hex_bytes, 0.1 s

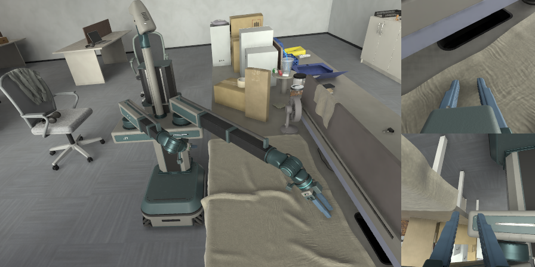R -131 794 1140, 31 58 75, -93 0 38, 30. L 430 830 655, 58 73 -36, -53 0 -85, 31. Camera 848, -6 53 85, 99 10 0

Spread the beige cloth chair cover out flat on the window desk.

8008008008008008009CF8457CB8398008008009E0
